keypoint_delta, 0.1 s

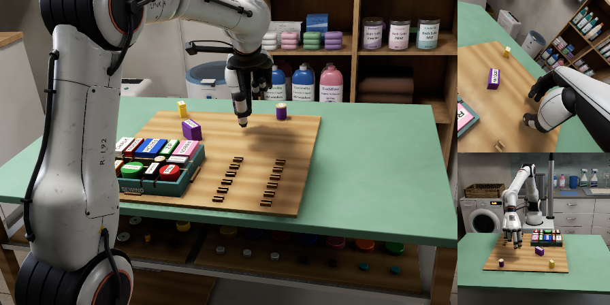R -5 473 1075, 1 100 -1, 2 1 100, 44, tips 22 34 177, 34 99 178, 9 100 178, -14 57 93, -30 55 84. Base. Camera 559, -4 47 88, 100 8 0

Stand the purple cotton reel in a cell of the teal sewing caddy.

R543503544503502509498500500t500500500i500500500m500500500r500500500l500501501 B500500500
